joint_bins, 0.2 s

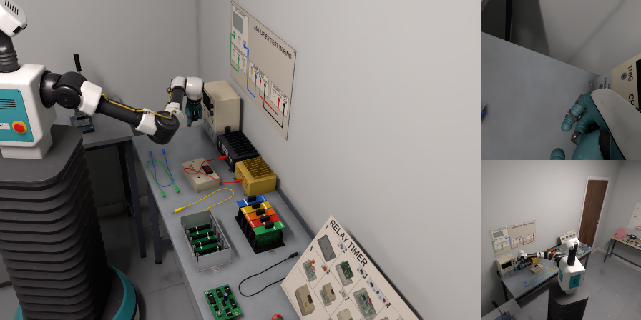R joints 6 61 92 66 -79 -4, 395 -518 123, -33 5 -94, 94 12 -32, 12, tips 17 28 106, 17 67 108, 6 44 74, -10 40 66, -21 39 60. Torso joints 451. Base. Camera -1359 -787 1207, 81 2 -58, 4 -100 3

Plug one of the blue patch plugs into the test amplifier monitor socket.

129 126 125 144 132 88 32 128 128 128 128 128 128 128 128 128 128 128 128 128 128 128 128 128 128 128
